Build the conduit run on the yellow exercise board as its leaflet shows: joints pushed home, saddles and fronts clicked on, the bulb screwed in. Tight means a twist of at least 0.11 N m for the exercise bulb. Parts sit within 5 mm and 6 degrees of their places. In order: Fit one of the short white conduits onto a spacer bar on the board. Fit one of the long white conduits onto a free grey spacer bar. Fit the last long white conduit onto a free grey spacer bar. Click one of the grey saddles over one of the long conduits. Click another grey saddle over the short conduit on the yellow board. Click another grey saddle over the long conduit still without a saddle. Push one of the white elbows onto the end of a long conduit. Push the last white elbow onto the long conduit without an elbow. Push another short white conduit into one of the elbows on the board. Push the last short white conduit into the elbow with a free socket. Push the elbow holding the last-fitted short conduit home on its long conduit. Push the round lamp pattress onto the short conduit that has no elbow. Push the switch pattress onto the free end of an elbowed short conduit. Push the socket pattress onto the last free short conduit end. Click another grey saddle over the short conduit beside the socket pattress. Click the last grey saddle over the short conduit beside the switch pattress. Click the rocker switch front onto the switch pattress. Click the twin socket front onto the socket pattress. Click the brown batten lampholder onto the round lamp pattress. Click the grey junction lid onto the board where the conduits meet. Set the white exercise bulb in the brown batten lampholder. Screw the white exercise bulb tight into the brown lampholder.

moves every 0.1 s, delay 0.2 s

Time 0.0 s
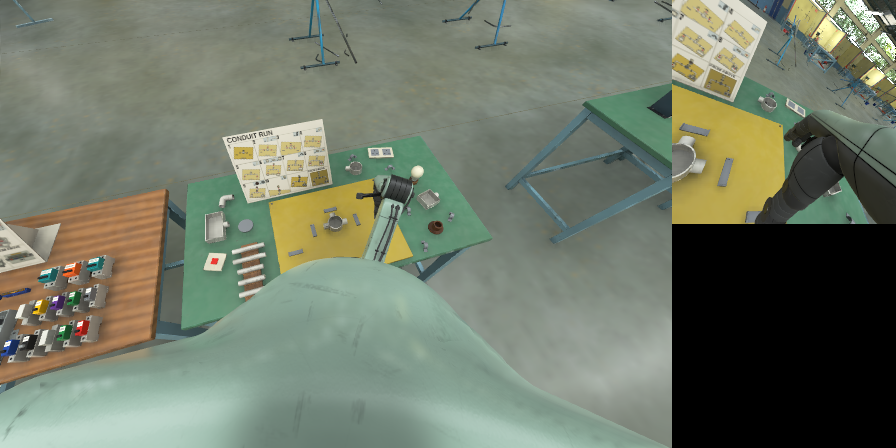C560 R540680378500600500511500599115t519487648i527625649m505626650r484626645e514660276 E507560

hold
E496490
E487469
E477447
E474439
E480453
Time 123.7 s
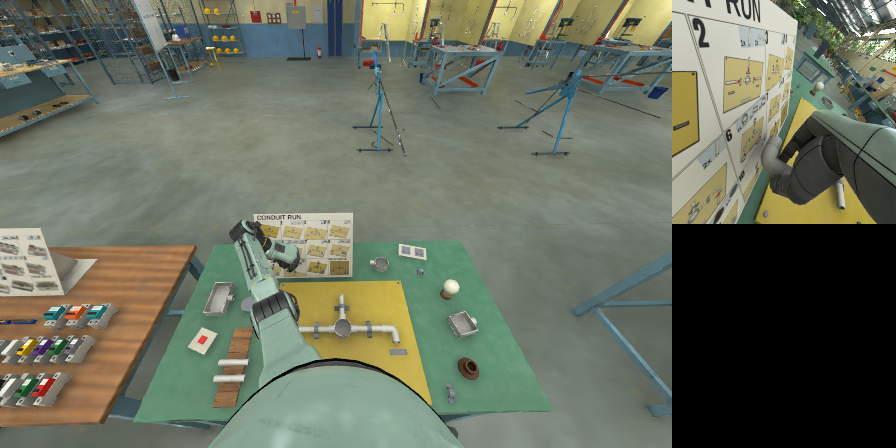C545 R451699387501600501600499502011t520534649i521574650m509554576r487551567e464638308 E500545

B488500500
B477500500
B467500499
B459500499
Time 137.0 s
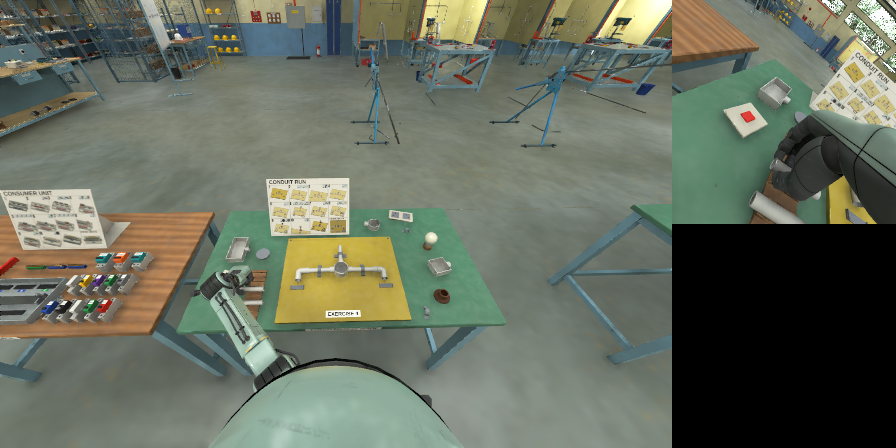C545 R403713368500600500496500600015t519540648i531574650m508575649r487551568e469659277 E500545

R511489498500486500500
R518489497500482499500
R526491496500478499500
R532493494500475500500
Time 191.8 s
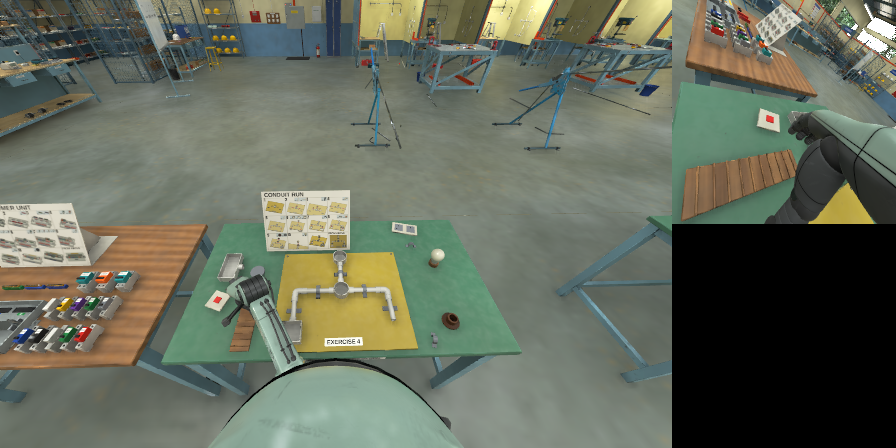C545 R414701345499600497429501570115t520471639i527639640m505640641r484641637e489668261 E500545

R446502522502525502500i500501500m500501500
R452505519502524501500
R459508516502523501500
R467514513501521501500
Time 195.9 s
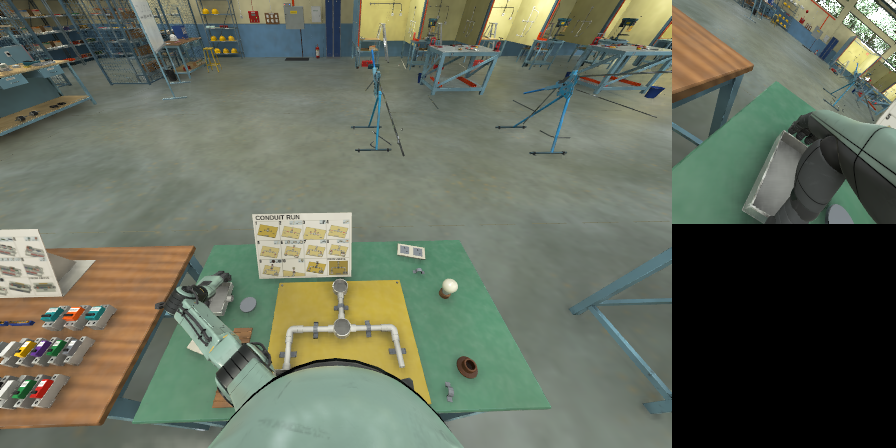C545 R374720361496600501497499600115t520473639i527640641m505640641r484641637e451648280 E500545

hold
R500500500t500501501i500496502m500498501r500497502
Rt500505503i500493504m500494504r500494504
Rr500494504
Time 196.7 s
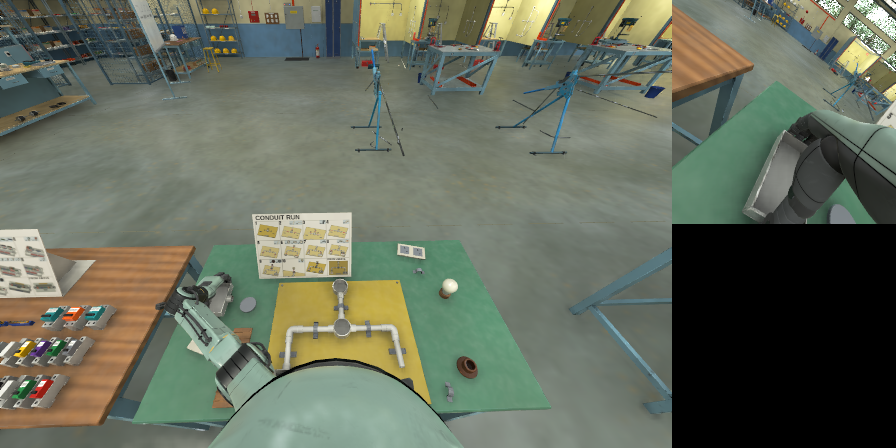C545 R374720361496600501497499600115t519478642i527633644m505634645r484633642e451648280 E500545

Rt500501500i500498501m500500499r500499500
Rt500509502i500494503m500499499r500499500
Rt500516504i499491504m500497500r500498501
Rt499515504i500492503m500495501r500498501
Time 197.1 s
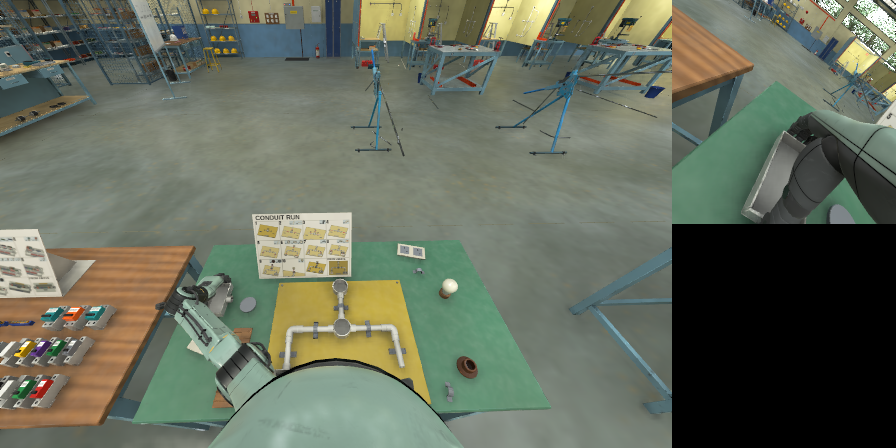C545 R374720361496600501497498600115t520478642i527634644m505631647r484630644e451648280 E500545

R501499500t499513504i500490504m500493502r500496501
R500497501i500489504m500492502r500494502
R500489501t498512503
R501479500501498500500r500496501
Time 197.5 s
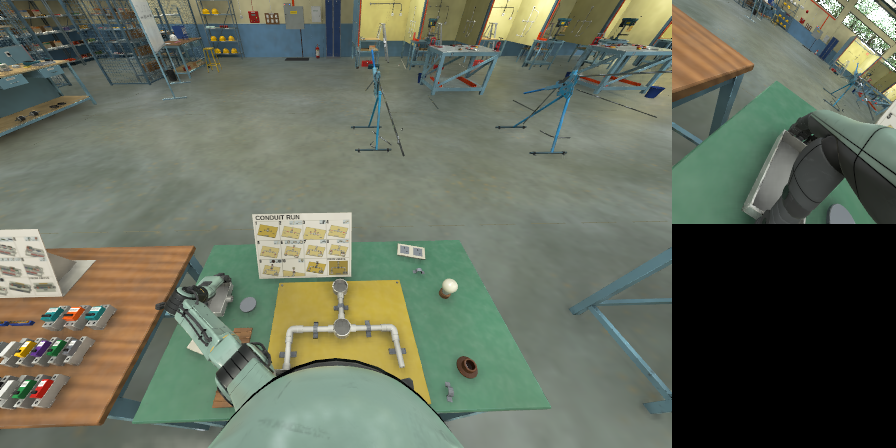C545 R374720361496600501497499600115t521482644i527633645m505631647r484631643e451649280 E500545

R507471499501494500500i500490503r501495501
R513466498500491499500
R525473497499489499500
R538485496499488499500t497513503m501493501r500496501
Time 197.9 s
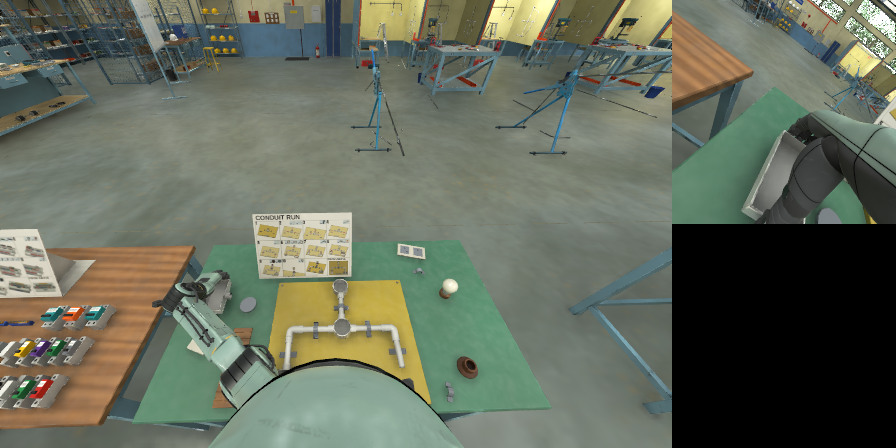C545 R377710361496600502491498600115t520481644i527632645m505631647r484630644e456653278 E500545

R547494495499488499500
R552498494500488499500
R555501493500488499500
R555503493499488499500
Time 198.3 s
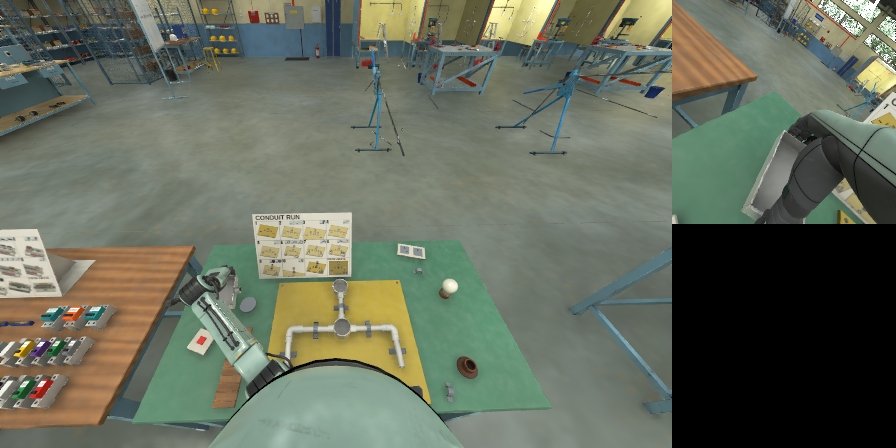C545 R393704359497600501473498596115t520481644i527632645m505631647r484630644e472662271 E500545

R554504494499488499500
R555504494500488499500
R555503494500489499500t496513502r501496501
R555503494499489499500
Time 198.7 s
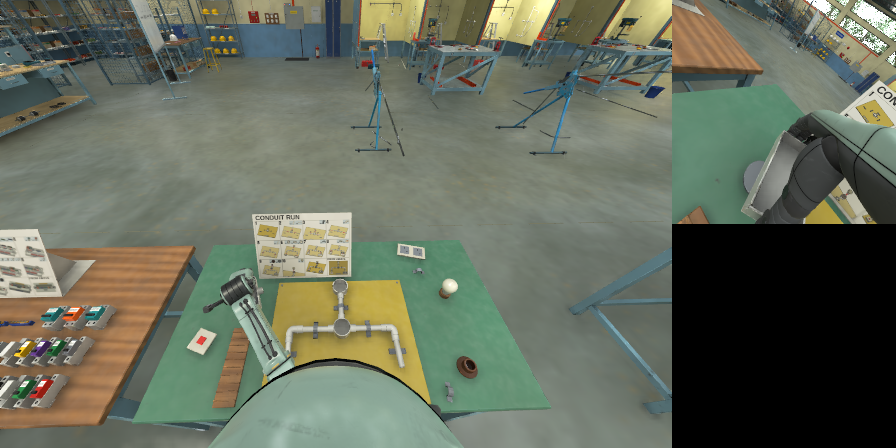C545 R417705356497600500455498590115t520481644i527632645m505631647r484630644e488667262 E500545

R554503493499488499500
R554503493500488498500
R553503494500489498500
R551504495499490499500
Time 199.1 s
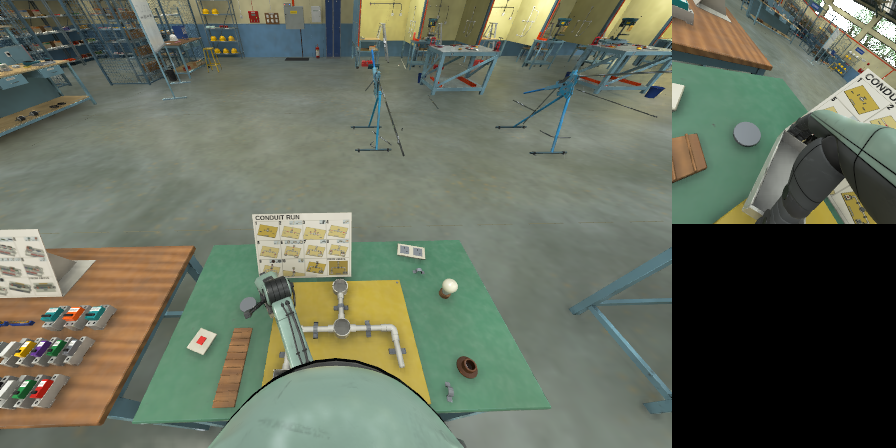C545 R441706353498600500440499580115t519483644i528633645m505631647r484631643e497669253 E500545

R543503495499491499500
R531502497500494499500
R519501498500496499500t497510502r500494502
R508501499
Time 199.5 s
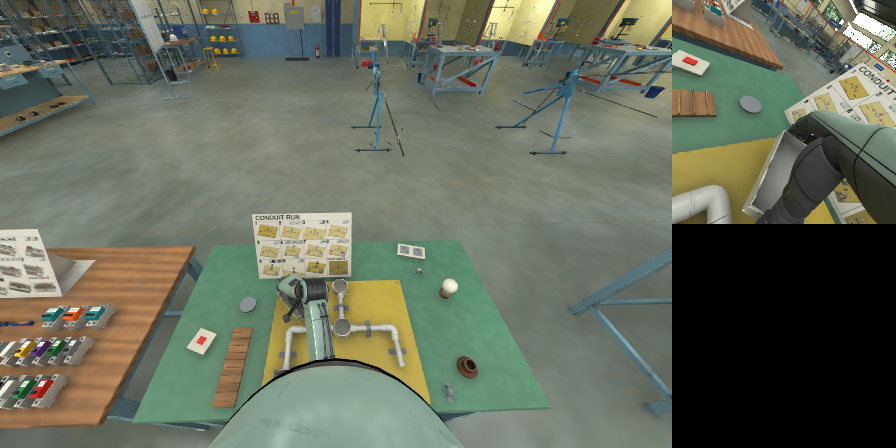C545 R462707351499600501429498570115t519483644i528633645m505632647r484631643e500670250 E500545

hold
hold
R500500500499501499500
hold
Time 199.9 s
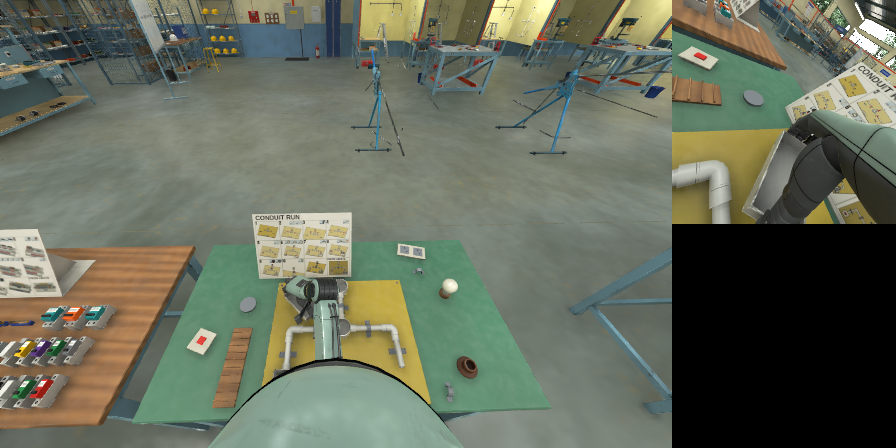C545 R465708351499600500427499568115t519482644i528633645m505631647r484631643e501670250 E500545

hold
R500498500
R500492500e500492500
R500483500e500483499
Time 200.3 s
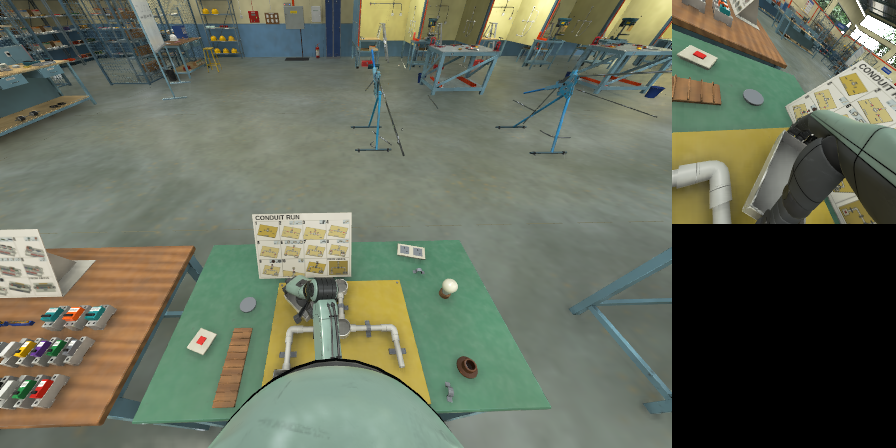C545 R465708351500600500427500569115t519482644i528633645m505631647r484631643e500670250 E500545

R500477500e500478500
R500475500e500479500
R500475500e500480501
R500479500e500480500
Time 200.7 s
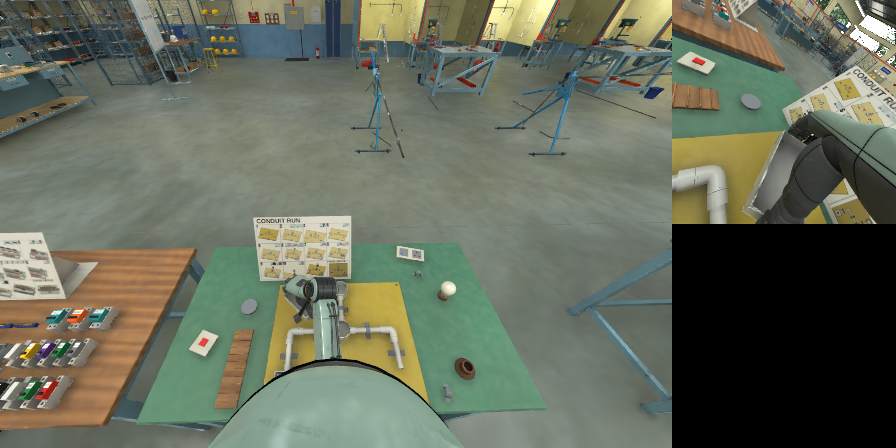C545 R465707351500600500427500569115t519482644i528633645m505631647r484631643e500668251 E500545

R500486500e500480498
hold
hold
hold
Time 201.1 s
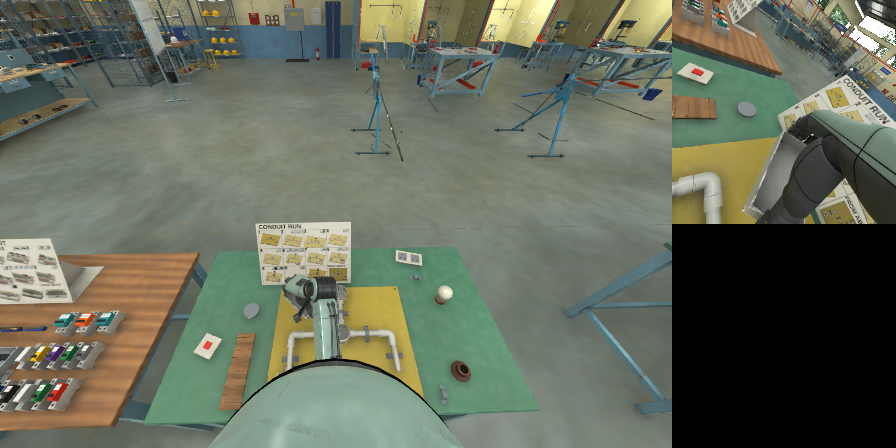C545 R465708351500600500427500569115t519482644i528633645m505631647r484631643e500669250 E500545

hold
hold
B499500500
B493500500
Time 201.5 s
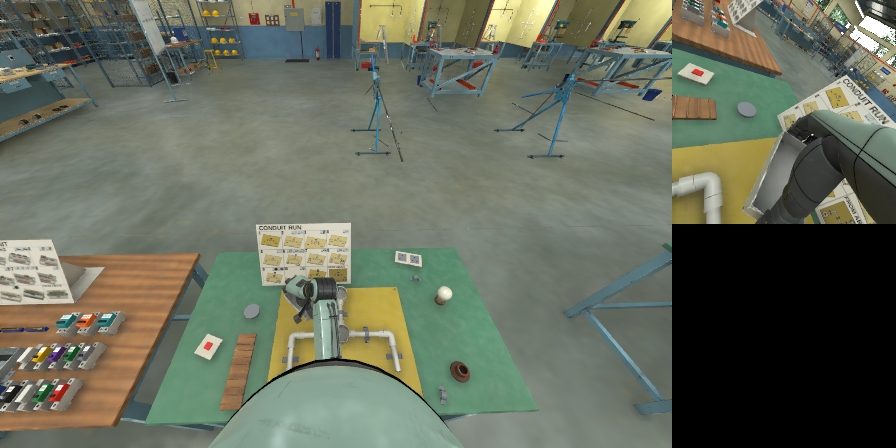C545 R465708350500600500427500569115t519482644i528633645m505631647r484631643e500670250 E500545

Rt498509502i499489504r501493502 B482500500
B470500500
B461500500
B454500500
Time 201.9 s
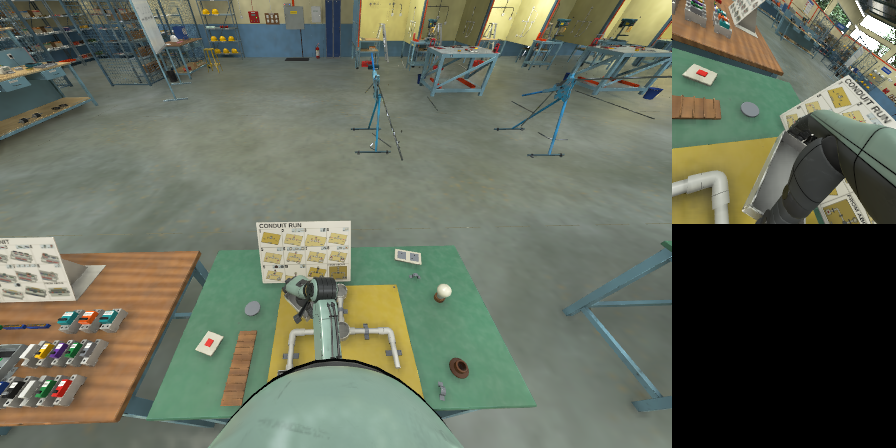C545 R465708350500600499427501569115t519482644i527632645m505631647r484631644e500669248 E500545

R500498498501500500500 B448500500
B444500500
B443500501
B445500501
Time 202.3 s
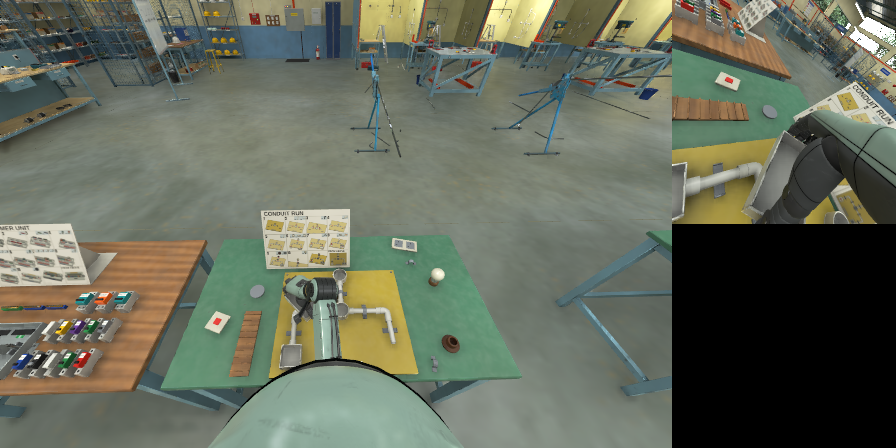C545 R465708350500600500427500569115t519481644i527632645m505631647r484630644e500670250 E500545

B449500500
B455500500
R500501502 B463500500
B473500500
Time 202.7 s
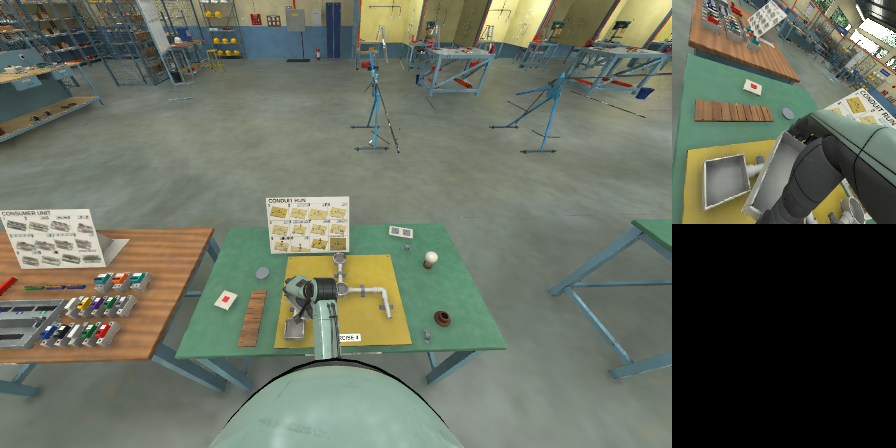C545 R465708351500600500427500569115t519481644i527632645m505631647r484630644e500670251 E500545

B484500500
hold
hold
R507500501500504500500 B500500500
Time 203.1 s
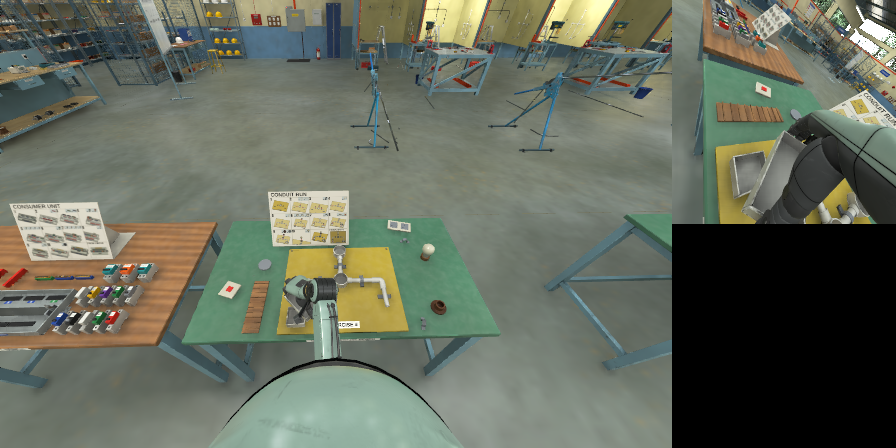C545 R465708351500600501427500569115t519481644i527632645m505631647r484630644e500670251 E500545

R516499499500509500500
R528497495500514500500
R539496494500519500500
R549498494500522500500
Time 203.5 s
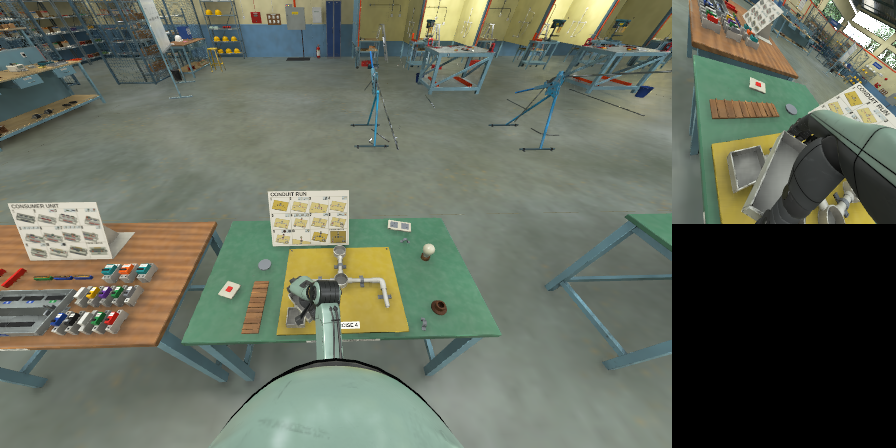C545 R472707350500600500437500577115t519481644i527632645m505631647r484630644e501670246 E500545

R557498495500523499500
R562498494499521499500
R562497492499516499500
R559497492500509499500
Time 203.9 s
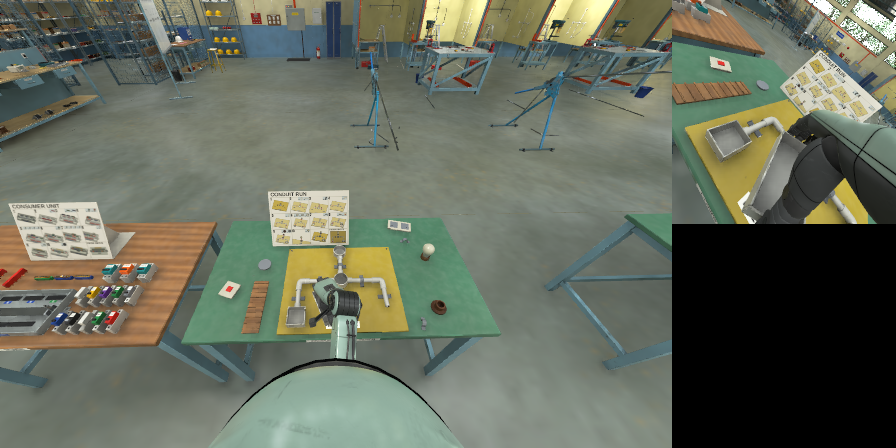C545 R496707347499600500465500594115t519481644i527632645m505631647r484630644e500670238 E500545

R556498493
R553499494499496499500
R549499495499488500500
R546499495499483500500
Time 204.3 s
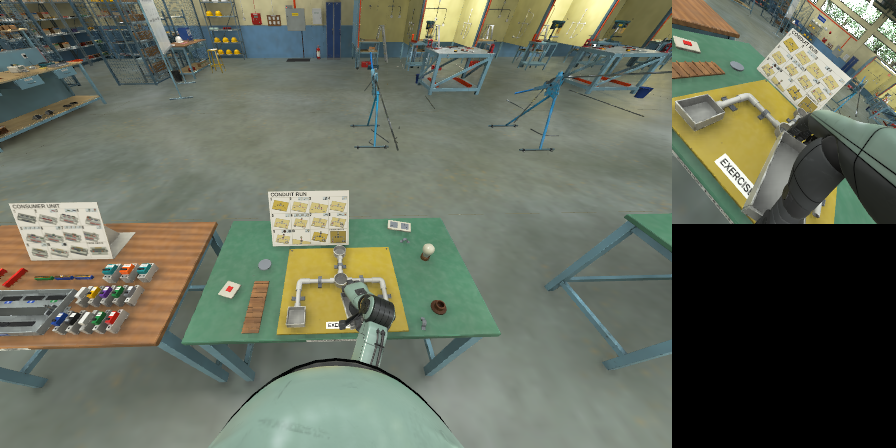C545 R521706344498600500471499596115t520481644i527632645m505631647r484630644e500670242 E500545

R543500495499478499500
R538502495499474499500
R533506496499473500500
R529509497499473501500
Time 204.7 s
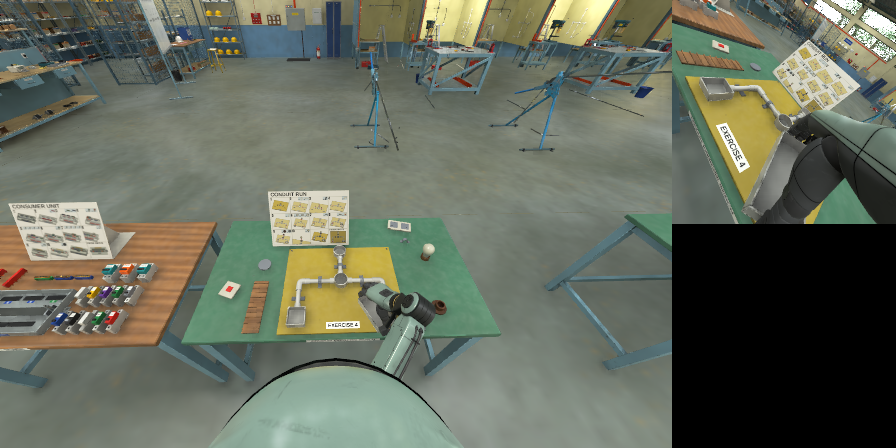C545 R539706342498600499442500581115t519481644i527632645m505631647r484630644e510669255 E500545

R525512497499473501500
R522515498499473500500
R518519498499473500500
R514522498499473500500
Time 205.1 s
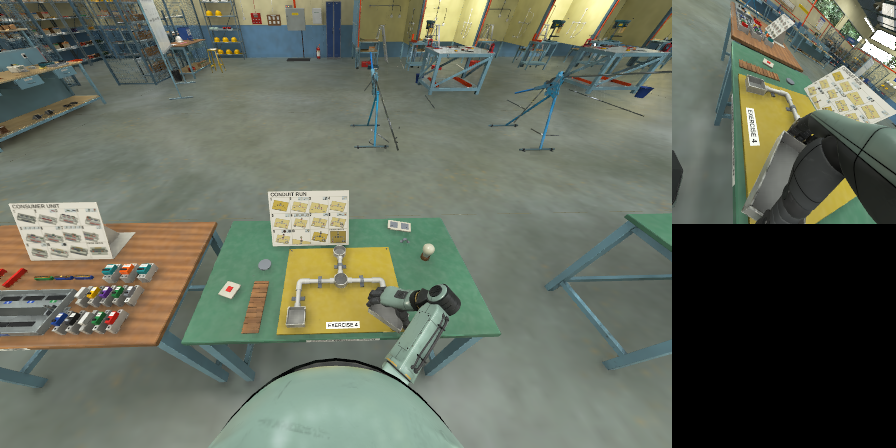C545 R551712340497600498414499551115t519481644i527632645m505631647r484630644e524664268 E500545

R510526499500474500500
R508528500500475500500
R505527500499478499500
R502524501500483499500i500489503m499492501
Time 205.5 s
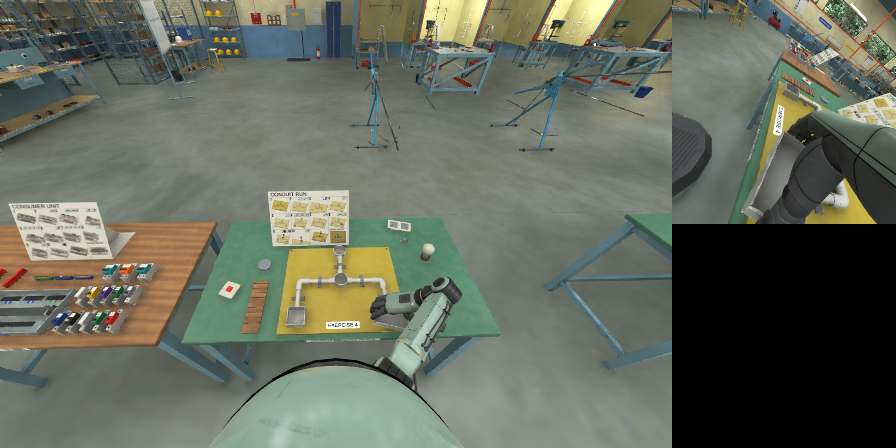C545 R556724340497600496401498513115t519481644i527632645m505631647r484630644e532658279 E500545

R500520503500491499500
R499513504
R500506502
hold
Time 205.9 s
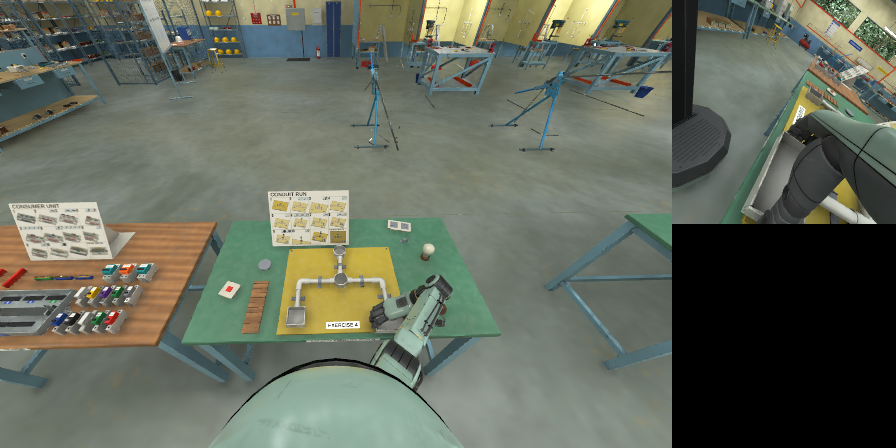C545 R557733341499600495400499496115t520481644i527632645m505631647r484630644e535654285 E500545

hold
hold
R500502502
R500502504500500500500
R500501506
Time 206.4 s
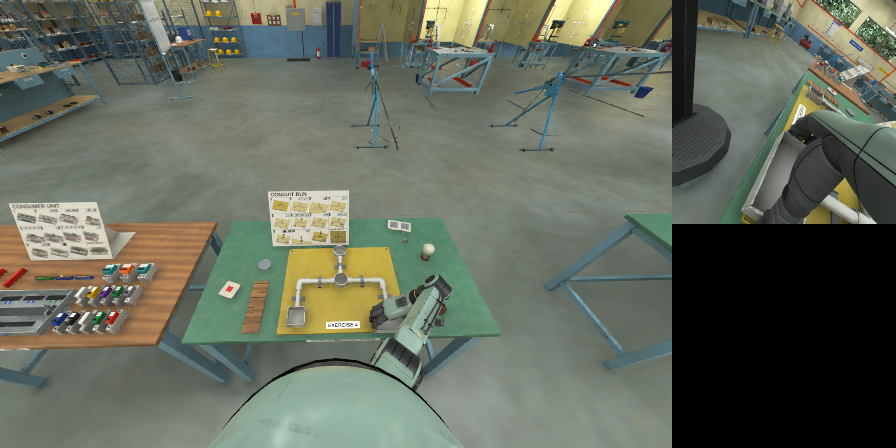C545 R557733341499600495400499496115t520481644i527632645m505631647r484630644e536654286 E500545

R499502507
R499502507
R500501506
R500502505t496510502m501492502
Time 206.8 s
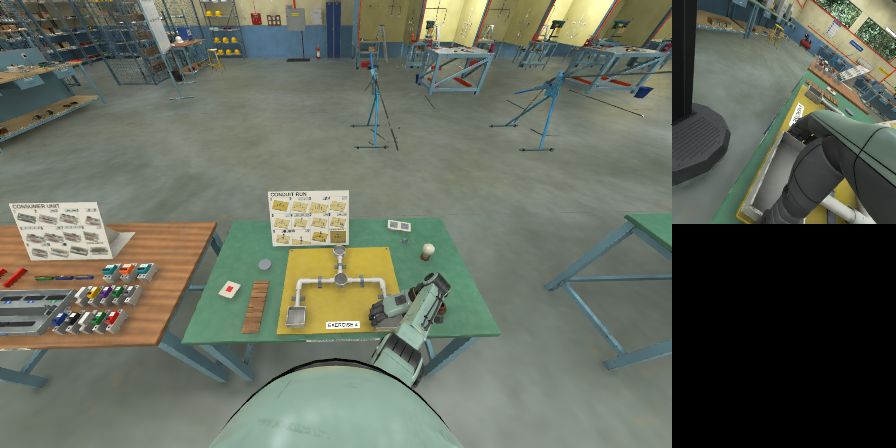C545 R557733344499600495400499496115t520481644i527632645m505630647r484630644e537652289 E500545

R500502505
R500501504
hold
hold
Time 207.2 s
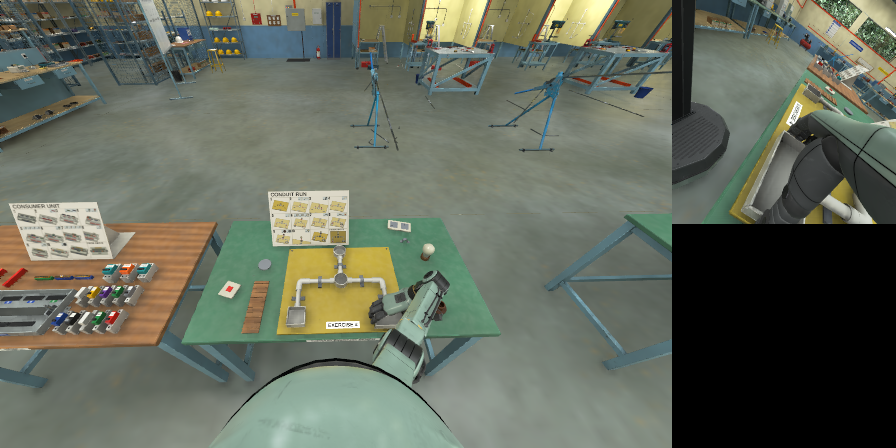C545 R557733346499600495400499496115t520481644i528632645m505631648r485630644e538651290 E500545

hold
R499502500
R499502502
R498502505
R498502506
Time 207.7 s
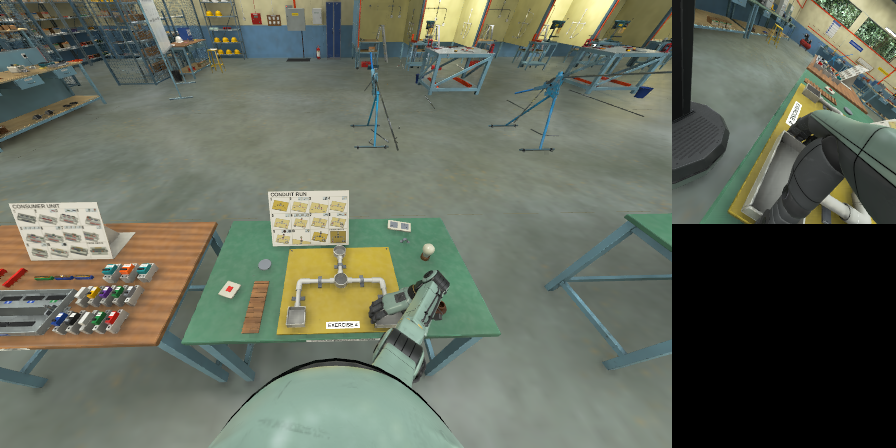C545 R557733346499600495400499496115t520481644i528632645m505630648r485630644e538651291 E500545

R498502506
R498502505
R499502503
hold
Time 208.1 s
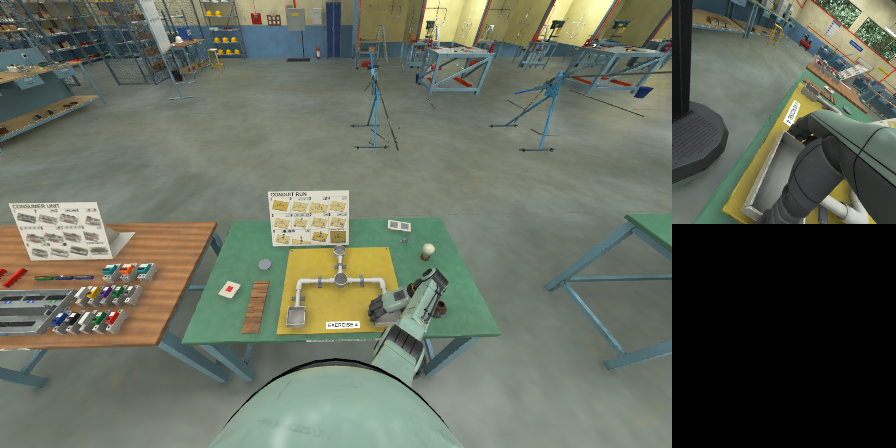C545 R556733348499600495400499496115t520481644i528632645m506630648r485630644e538649293 E500545

hold
R500501501500500500500t497506501i500493502m500495501r500496501
Rt499501500i500499500m500499500r500499500
Rt500499500i500501500m500501500r500501500
R500500500t500499500i500501500r500501499
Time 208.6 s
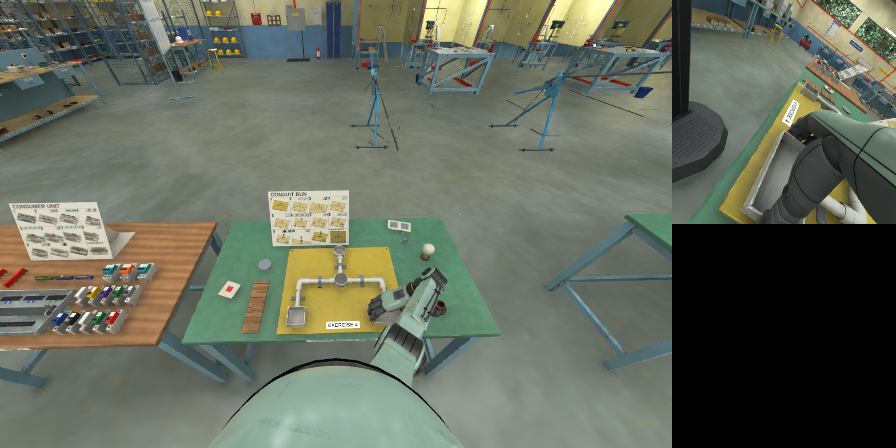C545 R556733349499600496400499495115t520481644i528632645m505631648r485630644e538649293 E500545

R500499499t500499499i500501499m500501499r500501499
R500497499m500501499r500501499
R500489500t498497497i500504497m500504497r500504497
R500481501t500493495i500507495m500508494r500508494
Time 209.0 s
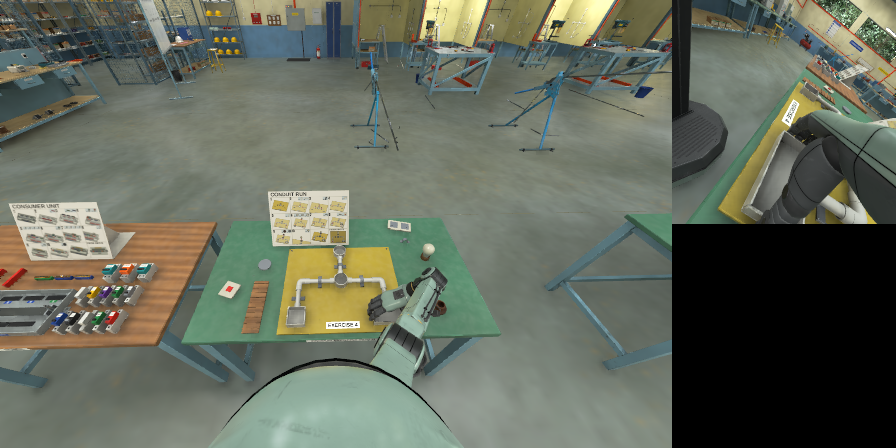C545 R556733349499600495400499496115t521479643i528634644m505632647r484632643e538649293 E500545

R499479500t499494497i500505497r500508495
R499482499t499497498m500504497
R500489499t499500500
hold
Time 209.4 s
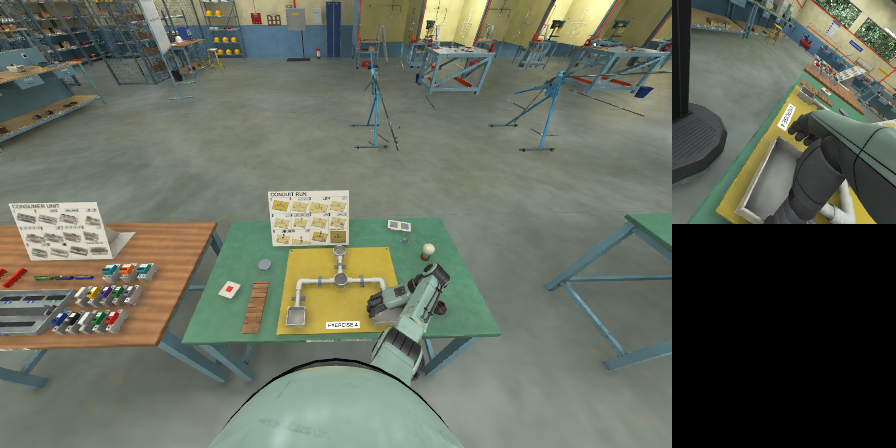C545 R556725349499600496400499496115t520473639i528640640m505640641r484640637e536651290 E500545

Ri499500500r499500500
hold
hold
Rt501501501i499498502m500491502r500498500
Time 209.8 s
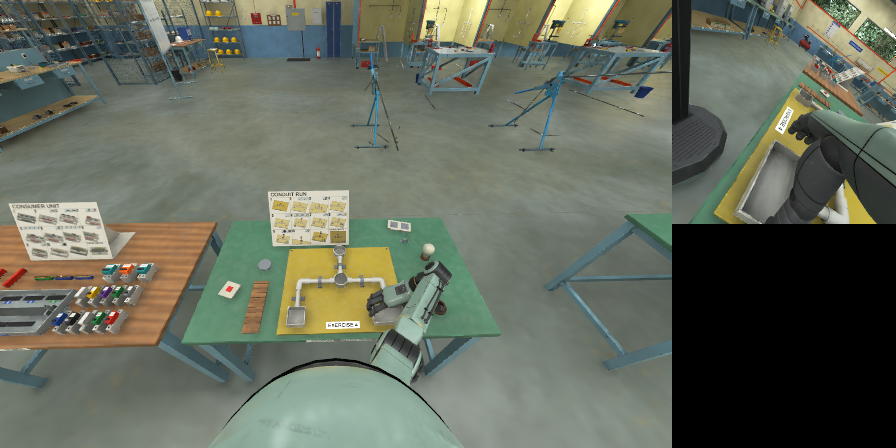C545 R556723349499600495400499496115t519473639i527640640m505640641r484641637e536651290 E500545

Rt500505504i496493505m500461500r500472505
Rt502510506i494489507m501425476r501429490
Rt502513507i494488506m502427452r502416459
Rt502511505i496491504r503440441
Rt499505503m501485472r502477454
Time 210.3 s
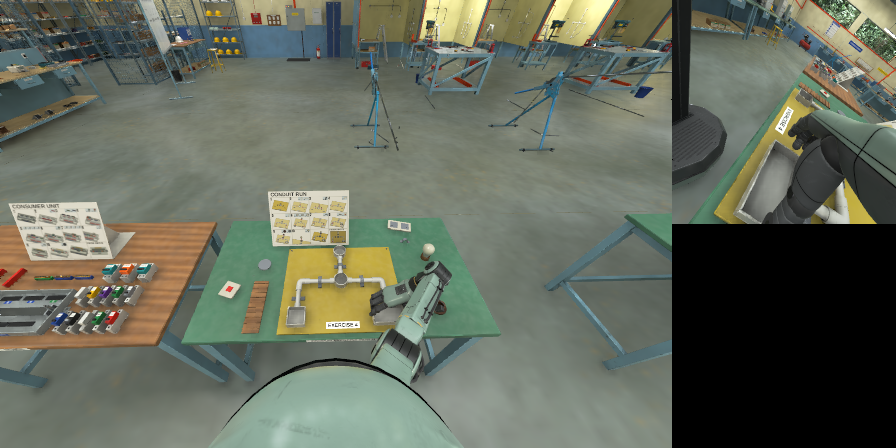C545 R556723349499600495400499496108t520479644i522632646m506580631r484588637e536651290 E500545

Rm501497490
Rm501499494r500500494
Rt499506501i500498500
R500497500500504500500t500510501i500495501
